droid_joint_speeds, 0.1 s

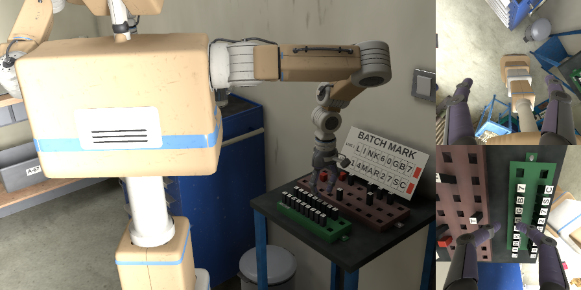R joints 68 89 -109 115 -52 -17 -20, 184 -492 87, 0 0 -100, -64 77 0, 26, tips 0 -22 146, 0 21 146. L joints 126 3 -111 83 -76 37 -102, 398 98 388, 0 0 -100, 0 -100 0, 126, tips 0 75 146, 0 -74 147. Torso joints 704. Base. Camera -1059 -343 859, 89 11 -44, 9 -99 -8

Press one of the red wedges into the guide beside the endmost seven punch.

[0.15, -0.60, 0.28, -0.79, -0.34, 0.38, 0.00, 0.79, 0.000, 0.000, 0.000, 0.000, 0.000, 0.000, 0.00, 0.00, 0.01, 0.01, 0.00, 0.00, 0.01, 0.00, 0.000, 0.000, 0.000, 0.000, 0.000, 0.000, 0.000, 0.000, 0.000, 0.00]
